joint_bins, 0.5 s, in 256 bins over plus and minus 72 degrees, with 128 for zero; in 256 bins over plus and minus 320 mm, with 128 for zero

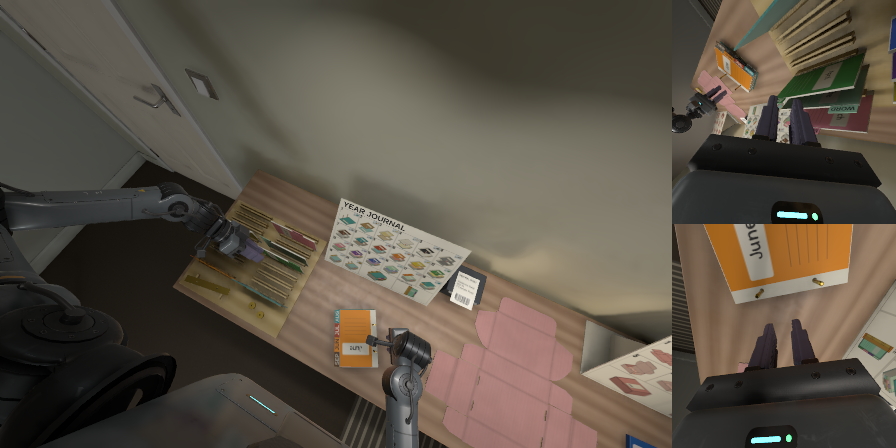R joints -27 3 -19 107 19 -80 61, 244 -156 100, -2 4 -100, 88 47 0, 24. L joints 16 83 -63 108 -36 16 64, 271 340 216, 2 -60 -80, 65 62 -44, 20. Torso joints 754. Base. Head 29 68. Camera 210 27 982, 33 18 -93, 48 -88 0

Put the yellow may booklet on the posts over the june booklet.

128 128 128 128 128 128 128 64 145 126 134 110 91 107 77 54 128 128 128 128 128 128
